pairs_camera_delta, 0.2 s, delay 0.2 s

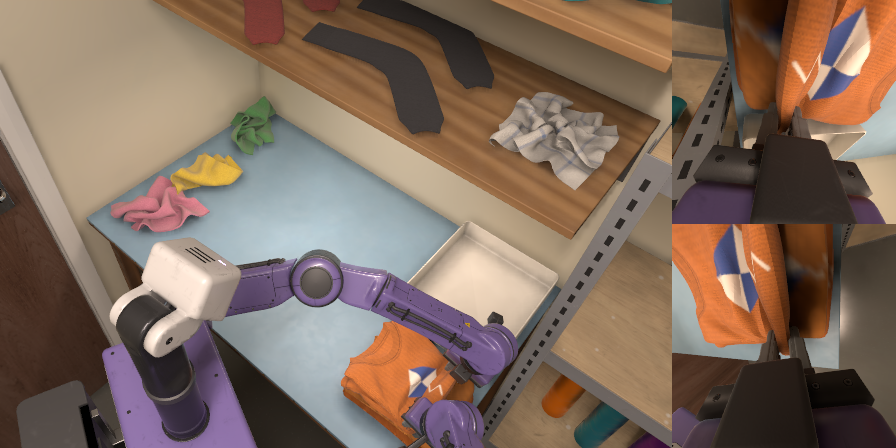R 156 400 1136, -19 33 93, 70 70 -11, 18. L 256 309 1217, -10 41 91, -73 -65 21, 20. Base. Camera 1189, 4 -64 -76

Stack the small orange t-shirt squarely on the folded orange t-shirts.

R: position x=+11 y=+2 z=-11 rotation rx=-1.6 ry=+1.2 rz=-1.3 grip=+40 | L: position x=+11 y=+3 z=-10 rotation rx=-1.4 ry=+1.1 rz=-1.2 grip=+32
